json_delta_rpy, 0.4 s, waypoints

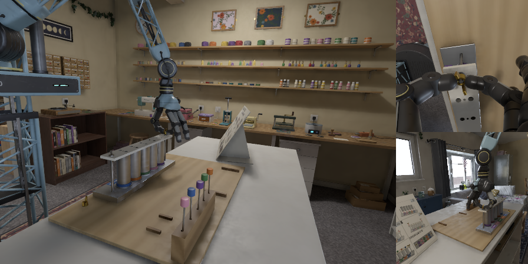R 518 383 160, 1 0 -100, 100 -10 0, 10, tips 0 -19 157, 30 95 176, 0 14 159, -30 95 176. Base. Camera 1042 -391 369, -42 88 -21, 90 44 5

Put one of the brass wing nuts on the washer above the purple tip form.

{"arm": {"position": {"x": 0.5, "y": -0.2, "z": -1.7}, "grip": 0.11, "thumb": {"thumb_x": 0.0, "thumb_y": -4.1, "thumb_z": 0.0}, "index": {"index_x": 0.0, "index_y": -0.3, "index_z": 0.1}, "middle": {"middle_x": 0.0, "middle_y": 4.2, "middle_z": 0.1}, "ring": {"ring_x": 0.0, "ring_y": -0.4, "ring_z": 0.2}}, "base": {"forward": 0.1, "left": 0.0, "turn_left": 0.0}}
